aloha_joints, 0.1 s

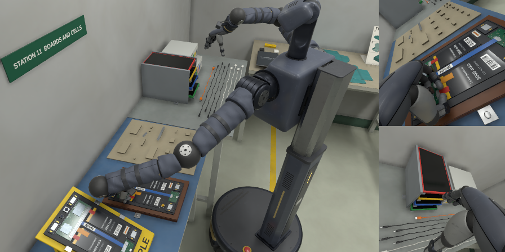R joints 109 27 -85 110 -106 93 -98, 504 -38 378, 0 0 -100, 100 0 0, 96, tips 15 -12 123, 21 106 124, 4 106 125, -13 107 122, -28 104 102. L joints -2 64 16 32 98 -100 -115, 249 668 17, -8 -13 -99, -55 83 -7, 2, tips 18 -34 107, 18 -58 108, 7 -44 65, -10 -42 58, -22 -40 53. Torso joints 688. Base. Camera -428 1020 957, 57 -55 -61, -67 -74 5
[-0.039, 1.119, 0.286, 0.552, 1.709, -1.751, -2.003, 0.02, 0.018, -0.034, 0.107, 0.018, -0.058, 0.108, 0.007, -0.044, 0.065, -0.010, -0.042, 0.058, -0.022, -0.040, 0.053, 1.901, 0.472, -1.476, 1.923, -1.851, 1.619, -1.710, 1.00, 0.015, -0.012, 0.123, 0.021, 0.106, 0.124, 0.004, 0.106, 0.125, -0.013, 0.107, 0.122, -0.028, 0.104, 0.102, 0.688, 0.000, 0.000, 0.000]

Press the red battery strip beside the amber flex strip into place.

[-0.035, 1.118, 0.284, 0.548, 1.708, -1.752, -2.005, 0.09, 0.018, -0.030, 0.107, 0.017, -0.064, 0.109, 0.007, -0.044, 0.068, -0.010, -0.041, 0.060, -0.021, -0.040, 0.054, 1.901, 0.472, -1.476, 1.923, -1.851, 1.619, -1.710, 1.00, 0.015, -0.012, 0.123, 0.021, 0.106, 0.124, 0.004, 0.106, 0.125, -0.013, 0.107, 0.122, -0.028, 0.104, 0.102, 0.688, 0.000, 0.000, 0.000]
